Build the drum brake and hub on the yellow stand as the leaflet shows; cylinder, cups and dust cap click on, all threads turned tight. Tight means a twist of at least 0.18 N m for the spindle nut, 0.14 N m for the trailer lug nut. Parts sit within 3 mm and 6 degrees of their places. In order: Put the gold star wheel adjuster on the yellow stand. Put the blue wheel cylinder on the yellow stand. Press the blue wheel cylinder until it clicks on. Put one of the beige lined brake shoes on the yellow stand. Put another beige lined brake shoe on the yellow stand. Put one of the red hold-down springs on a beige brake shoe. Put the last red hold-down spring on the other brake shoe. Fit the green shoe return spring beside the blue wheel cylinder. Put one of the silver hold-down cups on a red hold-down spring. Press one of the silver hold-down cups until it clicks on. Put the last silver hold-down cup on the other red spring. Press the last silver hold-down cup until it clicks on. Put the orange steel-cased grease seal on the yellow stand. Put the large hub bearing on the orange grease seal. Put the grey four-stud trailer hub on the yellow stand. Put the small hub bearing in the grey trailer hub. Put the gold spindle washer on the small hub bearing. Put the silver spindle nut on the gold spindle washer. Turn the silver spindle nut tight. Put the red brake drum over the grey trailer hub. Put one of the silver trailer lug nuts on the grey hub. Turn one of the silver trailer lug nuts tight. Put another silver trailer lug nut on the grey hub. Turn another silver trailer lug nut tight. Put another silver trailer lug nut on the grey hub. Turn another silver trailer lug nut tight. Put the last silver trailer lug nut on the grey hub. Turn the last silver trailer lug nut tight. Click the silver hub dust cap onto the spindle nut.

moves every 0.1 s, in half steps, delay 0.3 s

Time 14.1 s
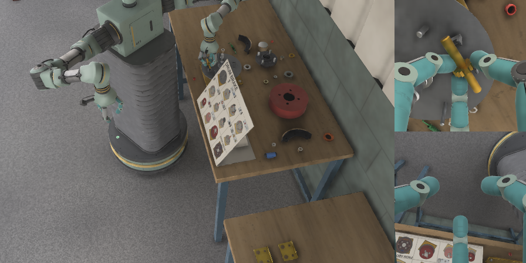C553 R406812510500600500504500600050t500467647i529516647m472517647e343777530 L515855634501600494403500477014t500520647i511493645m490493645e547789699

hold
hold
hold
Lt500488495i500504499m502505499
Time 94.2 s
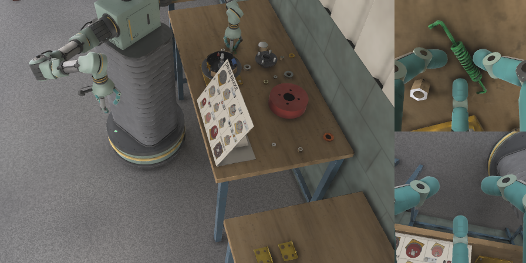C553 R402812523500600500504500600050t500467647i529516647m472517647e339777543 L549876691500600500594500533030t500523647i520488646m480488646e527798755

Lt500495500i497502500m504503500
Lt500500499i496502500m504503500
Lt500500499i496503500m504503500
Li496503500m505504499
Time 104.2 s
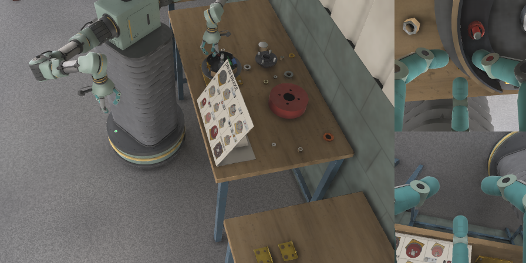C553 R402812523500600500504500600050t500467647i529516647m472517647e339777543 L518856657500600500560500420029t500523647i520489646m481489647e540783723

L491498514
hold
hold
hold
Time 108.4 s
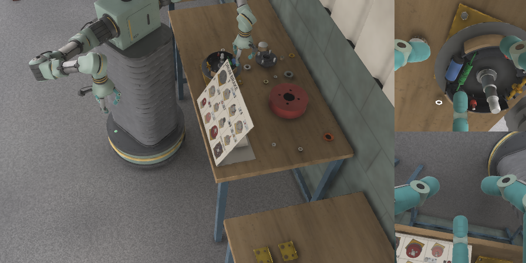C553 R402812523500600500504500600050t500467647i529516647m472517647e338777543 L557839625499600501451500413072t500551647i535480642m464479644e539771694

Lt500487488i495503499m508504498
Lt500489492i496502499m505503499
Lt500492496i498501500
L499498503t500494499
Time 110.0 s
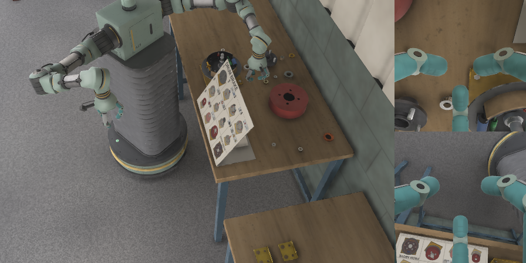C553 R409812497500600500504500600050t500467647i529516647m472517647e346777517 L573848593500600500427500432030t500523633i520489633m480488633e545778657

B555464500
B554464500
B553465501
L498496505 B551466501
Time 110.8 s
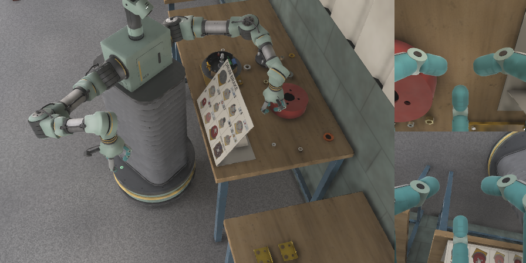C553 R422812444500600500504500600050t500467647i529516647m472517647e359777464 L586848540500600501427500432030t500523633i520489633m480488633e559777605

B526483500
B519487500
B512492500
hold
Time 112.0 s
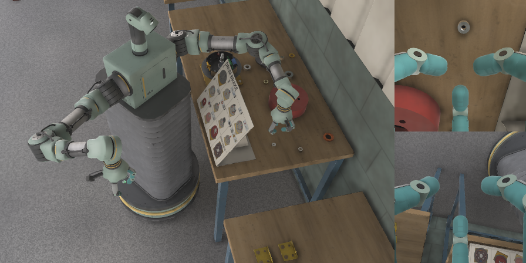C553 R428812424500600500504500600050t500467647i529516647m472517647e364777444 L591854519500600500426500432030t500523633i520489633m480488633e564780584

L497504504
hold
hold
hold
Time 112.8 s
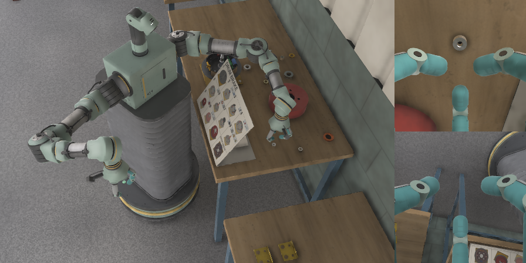C553 R428812424500600500504500600050t500467647i529516647m472517647e364777444 L590863517500600500426500433030t500523633i520489633m480488633e565786581

L500574500497502499500
L500568500
L500556500
L498534501500500500500
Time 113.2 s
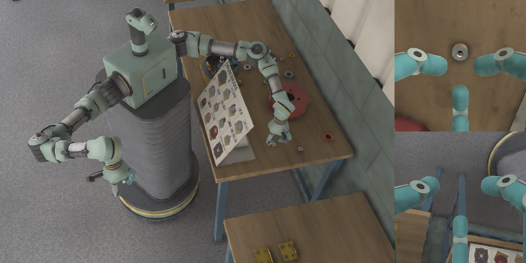C553 R428812424500600500504500600050t500467647i529516647m472517647e364777444 L590872517500600500426500433030t500523633i520489633m480488633e565792580

hold
hold
L500498504
hold
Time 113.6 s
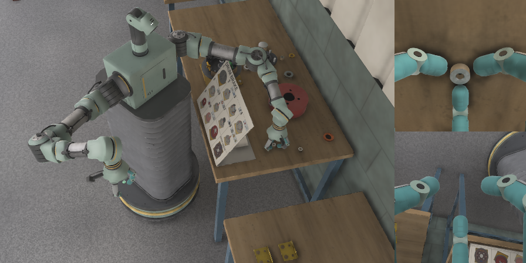C553 R428812424500600500504500600050t500467647i529516647m472517647e364777444 L590880516500600500426500433030t500523633i520489633m480488633e565797579

hold
Lt500495500i495502500m505502500
hold
Lt500496500i495503500m504503500
Lt500497500i496503500m504503500
Lt500497500i496503500m504503500
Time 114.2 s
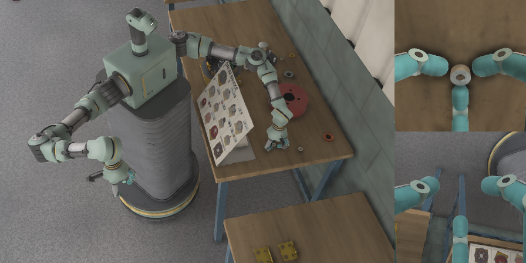C553 R428812424500600500504500600050t500467647i529516647m472517647e364777444 L590880516500600500426500433023t500519633i517490633m483490633e565797578

Lt500496500i495503500m505502500
Lt500500499i498501498m502501498
Lt500498497i496502496m504502496
Lt500497497i495503495m505503495
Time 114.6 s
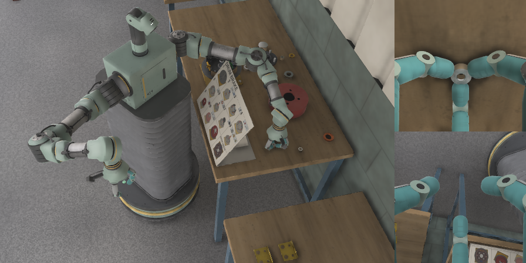C553 R428812424500600500504500600050t500467647i529516647m472517647e364777444 L591880516500600500426500433016t500517633i513492634m486492634e565797578

Li495503497m505503497
L499492503
L499482503
L499466503
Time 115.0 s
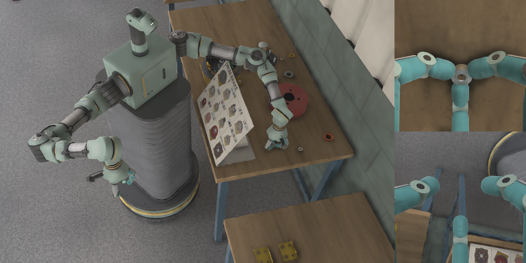C553 R428812424500600500504500600050t500467647i529516647m472517647e364777444 L591880516500600500426500433015t500517632i513493632m487493632e565797578

L499450503
L497432504
L497414504
L497410504
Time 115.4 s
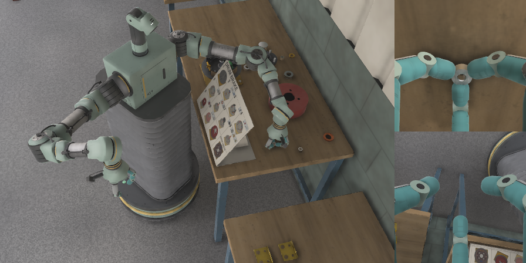C553 R428812424500600500504500600050t500467647i529516647m472517647e364777444 L591877516500600500426500433015t500517632i513493632m487493632e565796579

L499414503
L499436503
hold
hold
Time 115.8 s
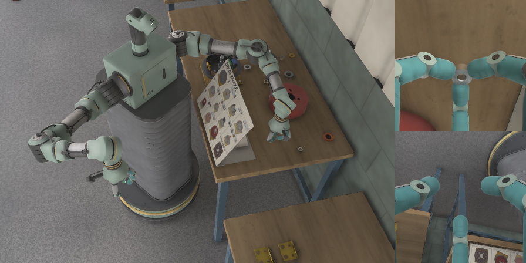C553 R428812424500600500504500600050t500467647i529516647m472517647e364777444 L590863516500600500426500433015t500517632i513493632m487493632e565788581

L499496503
hold
hold
B498501505
B492503519
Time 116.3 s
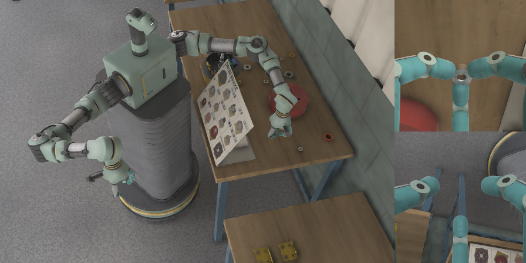C553 R428812424500600500504500600050t500467647i529516647m472517647e364777444 L590857516500600500426500433015t500517632i513493632m487493632e564783581

B483505537
B475507551
B473509556
B475509552
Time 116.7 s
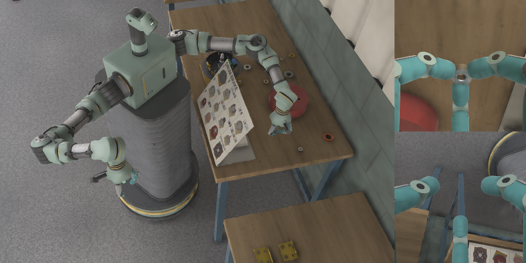C553 R434813426500600500498500600050t500467647i529516647m472517647e369777443 L592858527500600501430500429015t500517632i513493632m487493632e562783592

B481506539
B490503521
Li496503497m503503497 B496503512
B496508521
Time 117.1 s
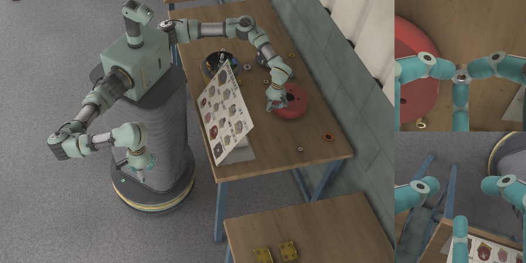C553 R449811440500600499483501599050t500467647i529516647m472517647e383777445 L590857563500600499441499419015t500517632i513493632m487493632e552783620

B491515539
B487520553
B485522556
B487520550
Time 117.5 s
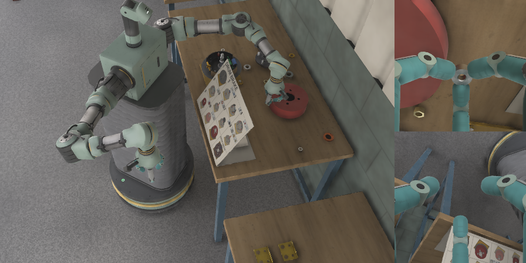C553 R457814440500600501478499598050t500467647i529516647m472517647e388777445 L591858571500600501445501416015t500517632i512493632m486493632e550784626

B491515536
B496507517
hold
hold
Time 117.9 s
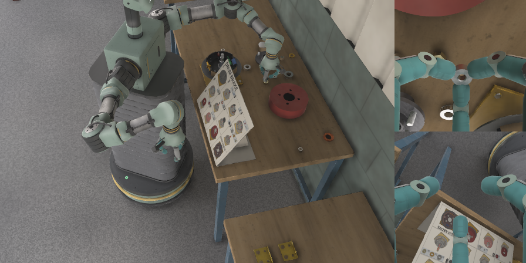C553 R477811462500600499463501593050t500467647i529516647m471517647e409777452 L589857612500600499459499409015t500517632i512493632m486493632e540783657

hold
hold
hold
hold
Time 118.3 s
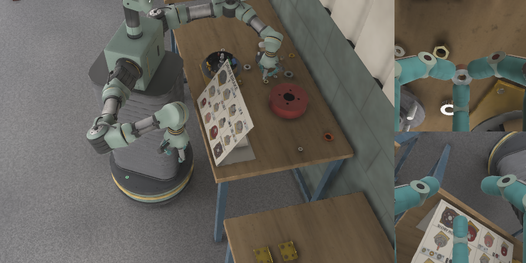C553 R479813460500600500462500593050t500467647i529516647m471517647e413777453 L589857612500600500460500408015t500517632i512493632m486493632e538783661

hold
hold
hold
hold
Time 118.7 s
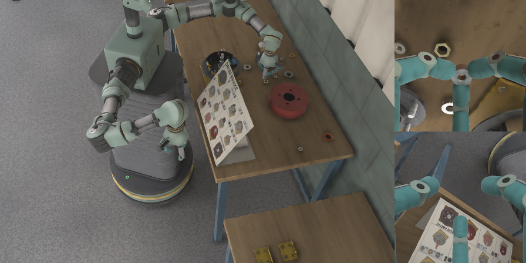C553 R479812462500600500462500592050t500467647i529516647m471517647e413777453 L589857614500600500460500408015t500517632i512493632m486493632e538783661

hold
hold
L468488506500490500500
L435480510500478500500i497504498m504502499
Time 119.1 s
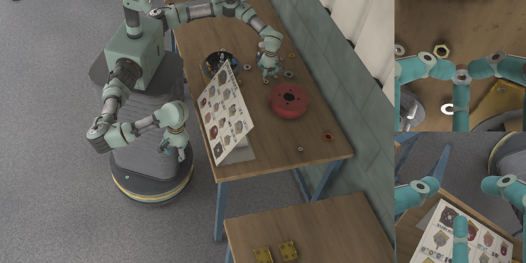C553 R479812461500600500462500592050t500467647i529516647m471517647e413777453 L589857613500600500460500408015t500517632i512493632m486493632e538783661

L401468516500468500500
L383462520500462500500
L375460520500458500500
L373462520500456500500
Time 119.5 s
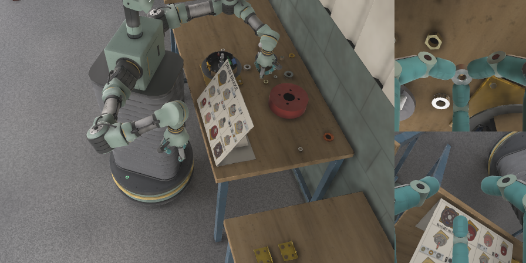C553 R479812461500600500462500592050t500467647i529516647m471517647e413777453 L580855614500600500470500405015t500517632i513494632m487493632e536780668

L371466520500456502500
L369470521498456502500
L369482521498458502500
L375494518500460502500
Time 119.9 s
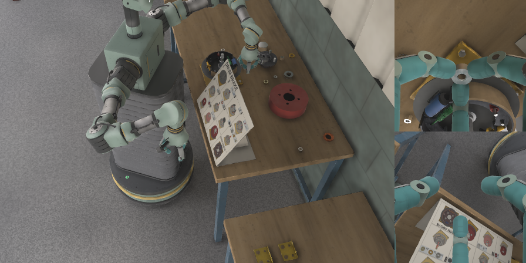C553 R479812461500600500462500592050t500467647i529516647m471517647e413777453 L559848617501600500495500400015t500517632i513494632m487493632e531776681

L407522514500470502500
L443544510500480502500i496503497m503503498
L474542506
hold
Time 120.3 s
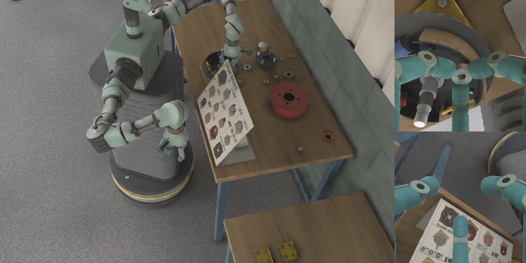C553 R479812461500600500462500592050t500467647i529516647m471517647e413777453 L540847620501600500516500401015t500517632i513494632m487493632e528775688

hold
hold
hold
L498504502
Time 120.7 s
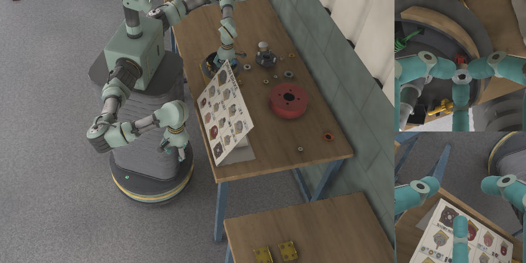C553 R479812461500600500462500592050t500467647i529516647m471517647e413777453 L535853621500600500522500402015t500517632i513494632m487493632e528780690

L498510504
L498518504
L498520504
L498514502
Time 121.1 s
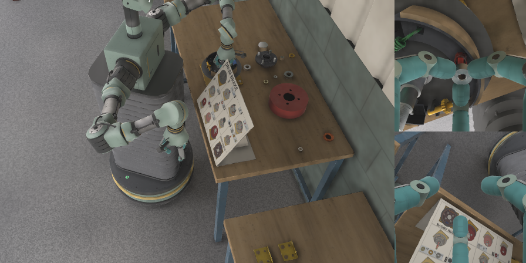C553 R479812461500600500462500592050t500467647i529516647m471517647e413777453 L535853621500600500522500402015t500517632i513494632m487493632e528780690

hold
hold
hold
hold
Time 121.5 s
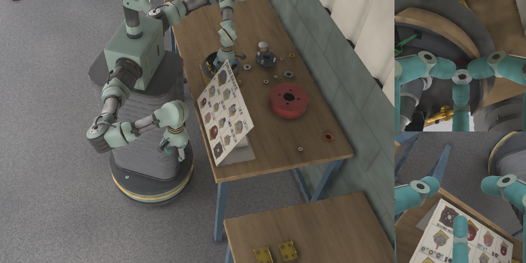C553 R479812461500600500462500592050t500467647i529516647m471517647e413777453 L535856621500600500522500402015t500517632i513494632m487493632e528782690

Lt500498499i497502498m502503498
L498496502t500499499i499501499m501501499
L498488502t500501500i501500500m499499500
L498482502t500502500i502499500m498499500
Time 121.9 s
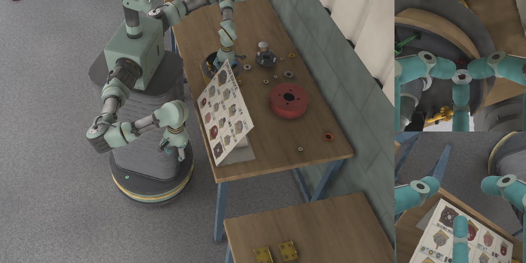C553 R479812461500600500462500592050t500467647i529516647m471517647e413777453 L535856621500600500522500402015t500517632i513494632m486493632e528782690

L500482502t500503500i503498500m497498500
Lt500503500
Lt500501500i503498500m497498500
Li502498500
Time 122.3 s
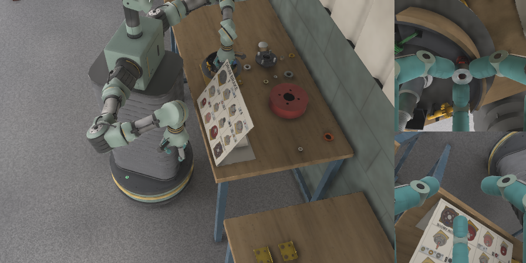C553 R479812461500600500462500592050t500467647i529516647m471517647e413777453 L535855621500600500522500402019t500519632i515493632m485492633e528781690

hold
Lm500499500
Lt500495500i496502500m505502500
Lt500495501
Li496502501m505502500
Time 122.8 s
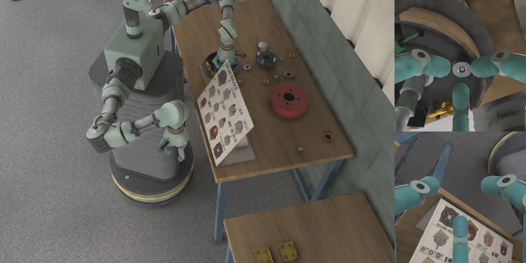C553 R479812461500600500462500592050t500467647i529516647m471517647e413777453 L535854621500600500522500402025t500521632i518490632m482490633e528780690

Lt500496500i496502500m505503500
Lt500501500i499500500m501500500
Lt500494496i491505494m509505494
Lt500497500i498501500m501501500
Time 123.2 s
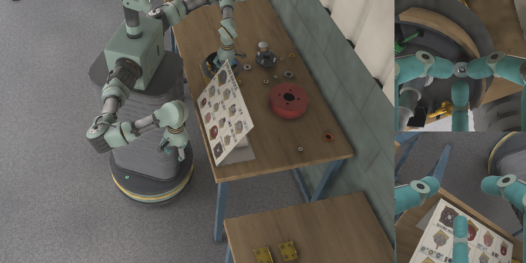C553 R479812461500600500462500592050t500467647i529516647m471517647e413777453 L535854621500600500522500402015t500516633i514492633m487492633e528780690

Lt500494497i492504495m508505495
Lt500501502i502499503m497499503
Li502499502m497498502
L498502500t500502502
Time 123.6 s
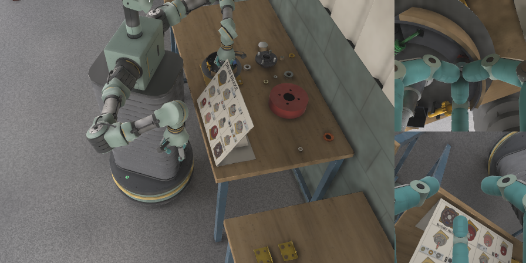C553 R479812461500600500462500592050t500467647i529516647m471517647e413777453 L535854621500600500522500402003t500511631i508495630m492496630e528780690

L498512500
L498520502
L498524502
L498532504i501500501
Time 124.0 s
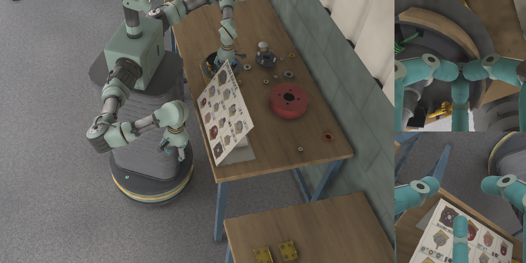C553 R479812461500600500462500592050t500467647i529516647m471517647e413777453 L535854621500600500522500402007t500512633i510495632m490494632e528781690

L498538504
L498540506t500497499i495503498m504503498
Lt500493497i489507494m511507494
Lt500487492i482512486m518512486
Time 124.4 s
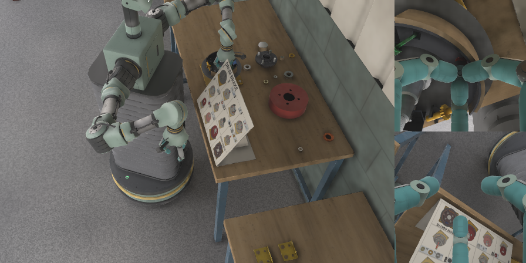C553 R478812461500600500462500592050t500467647i529516647m471517647e413777453 L535856621501600499522499402007t500511630i510494630m490493630e528782690

Lt500481487i477514478m523515478
Lt500485491i480512483m520512483
Lt500486492i481511484m519511485
L497526510t500487493i482510486m518511486
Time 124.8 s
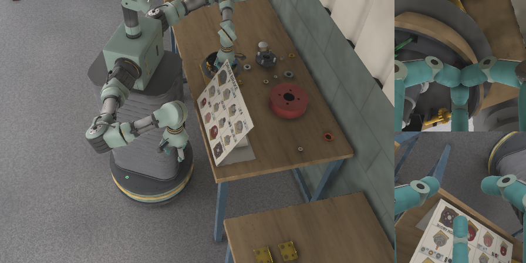C553 R479812461500600500462500592050t500467647i529516647m471517647e413777453 L535857620501600499521499402000t500508627i506497626m494496626e528782689

L497500508t500493497i488506492m511507492
L497466508t500505502i502498501m498499501
L501424508t500514505i513492505m487493505e488450501
L508390503500498500500t500514505i514491505m486492505
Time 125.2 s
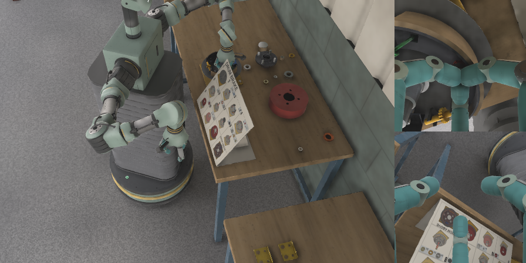C553 R479812461500600500462500592050t500467647i529516647m471517647e414776453 L535856620501600499521499402000t500508627i506497627m494496627e528782689

L538410502500494500500t500510503
L576454499500488500500
L608500503500484500500
L625528508500484500500
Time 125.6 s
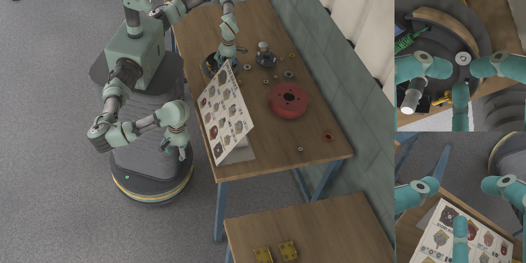C553 R479812462500600500462500592050t500467647i529516647m471517647e413777453 L537844621500600500522500403024t500521632i517490632m483490632e527776690

L627540514500484500500
L626542520500482498500
L622542524500482498500
L620542526500482498500
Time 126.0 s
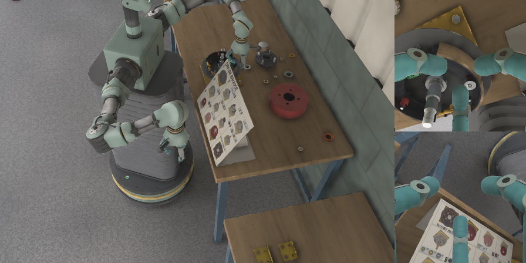C553 R479812461500600500462500592050t500467647i529516647m471517647e413777453 L555844621499600500531500405030t500523633i520489633m480489632e528774687

L620542528500484498500
L620542528500484498500
L616542529500484498500
L610540529500484498500
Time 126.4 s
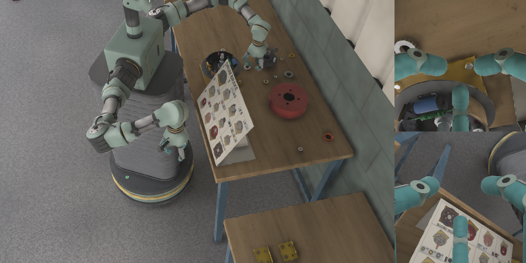C553 R479812461500600500462500592050t500467647i529516647m471517647e413777453 L579853625499600500542500409030t500523633i520489633m480489632e533781678

L598534526500486498500
L584528523502488496500
L557518514502492496500
L531508508
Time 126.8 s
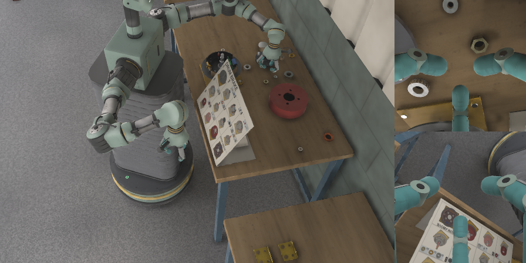C553 R479812461500600500462500592050t500467647i529516647m471517647e413777453 L596859629499600500549500413030t500523633i520489633m480489632e537786668

L508500505500498498500
hold
L496498502
hold
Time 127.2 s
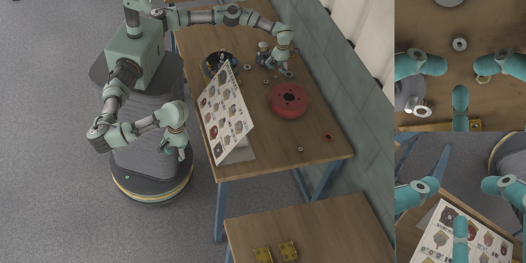C553 R479812461500600500462500592050t500467647i529516647m471517647e413777453 L607862631500600500553500415030t500523633i520489633m480489632e540793655

hold
L496522502
L496546502
L496568502
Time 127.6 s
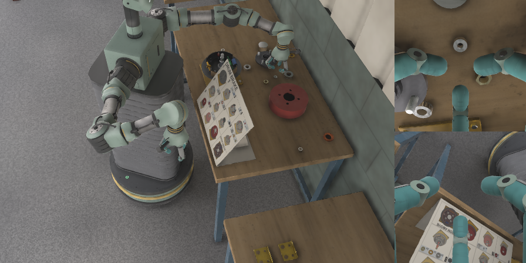C553 R479812461500600500462500592050t500467647i529516647m471517647e413777453 L607862632500600500553500415030t500523633i520489633m480489632e540793655

L496574502
L496570502
L496556502
L494534500
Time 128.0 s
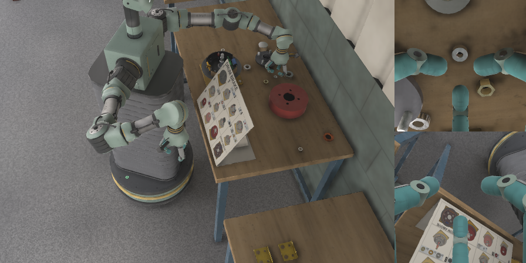C553 R479812461500600500462500592050t500467647i529516647m471517647e413777453 L607871631500600500553500415030t500523633i520489633m480489632e540797653

hold
hold
hold
hold
